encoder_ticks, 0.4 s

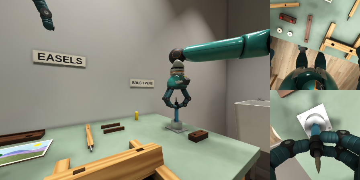R joints -38 89 66 113 98 -90 -36, 324 -516 96, 1 0 -100, 63 77 0, 11, tips 0 -15 129, 12 14 131, -12 13 130. L joints 151 43 -83 82 -54 99 -15, 439 -15 326, 0 0 -100, 0 -100 0, 126, tips 0 75 145, 12 -74 147, -12 -74 147. Torso joints 385. Base. Camera 158 -65 181, 69 -73 -1, -73 -69 0
1616,3058,2797,3338,3161,1018,1638,11,0,-15,129,12,14,131,-12,13,130,3768,2532,1098,2985,1436,3177,1874,126,0,75,145,12,-74,147,-12,-74,147,385,0,0,2048

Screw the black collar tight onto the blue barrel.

1592,3063,2812,3338,3165,1027,2251,0,0,-6,124,12,5,127,-12,6,127,3769,2532,1098,2984,1436,3178,1874,126,0,75,145,12,-74,147,-12,-74,147,384,0,0,2048
